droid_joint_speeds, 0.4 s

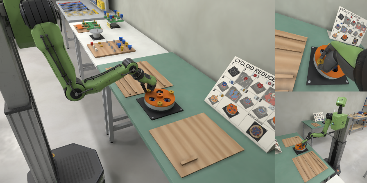R joints 7 4 101 -67 25, 542 -173 917, 11 20 -97, 94 -35 3, 9, tips 12 31 124, 16 66 125, 7 45 63, -10 43 55. Torso joints 831. Base. Camera 49 -1018 1570, 37 74 -56, 90 -44 2

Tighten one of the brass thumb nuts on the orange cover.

[0.00, -0.01, 0.01, 0.00, -0.01, 0.86, -0.028, -0.106, 0.052, -0.018, 0.107, 0.051, 0.000, 0.000, 0.000, 0.000, 0.000, 0.000, 0.000, 0.000, 0.000, -0.002]
